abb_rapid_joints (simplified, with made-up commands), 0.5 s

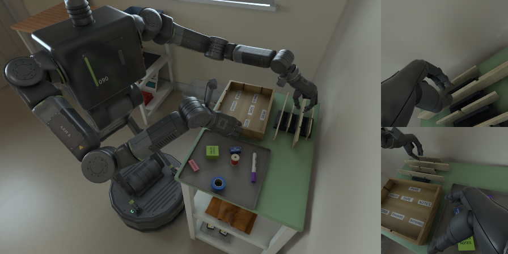R joints 55 1 -60 86 -125 67 -116, 422 206 966, -44 56 -70, 89 37 -26, 96, tips 15 -12 123, 21 106 124, 4 106 125, -13 107 122, -28 104 102. L joints 40 50 -22 70 41 -56 18, 595 522 907, 13 4 -99, -95 -29 -14, 13, tips 15 -33 124, 24 -61 125, 6 -61 125, -10 -40 66, -21 -39 59. Torso joints 328. Base. Camera 739 -277 1565, -48 46 -74, 73 68 -5
T_ROB_R: MoveAbsJ [55.4,1.5,-59.7,86.1,-124.8,67.0,-116.0], v10, fine, tool0;
T_ROB_R: g_MoveTo 96.0;
T_ROB_R: Set_thumb [14.9,-12.0,123.1];
T_ROB_R: Set_index [21.1,105.6,124.2];
T_ROB_R: Set_middle [3.9,106.3,125.3];
T_ROB_R: Set_ring [-12.5,106.7,121.6];
T_ROB_R: Set_little [-28.2,104.4,102.2];
T_ROB_L: MoveAbsJ [39.6,50.4,-22.5,70.3,40.6,-55.6,18.4], v10, fine, tool0;
T_ROB_L: g_MoveTo 13.5;
T_ROB_L: Set_thumb [15.0,-32.6,124.4];
T_ROB_L: Set_index [23.7,-60.9,125.3];
T_ROB_L: Set_middle [6.4,-61.2,125.4];
T_ROB_L: Set_ring [-9.8,-39.9,65.7];
T_ROB_L: Set_little [-21.5,-39.3,59.2];
Set_torso [327.8];
Set_base [0.0,0.0,0.0];

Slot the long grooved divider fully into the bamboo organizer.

T_ROB_L: MoveAbsJ [42.6,48.6,-23.8,65.7,41.5,-57.3,15.6], v40, fine, tool0;
T_ROB_L: g_MoveTo 19.7;
T_ROB_L: Set_thumb [15.0,-29.6,124.4];
T_ROB_L: Set_index [23.7,-64.0,125.3];
T_ROB_L: Set_middle [6.4,-64.2,125.4];
T_ROB_L: Set_ring [-9.9,-39.5,65.9];
T_ROB_L: Set_little [-21.0,-39.8,59.5];
Set_base [-0.1,0.1,0.0];
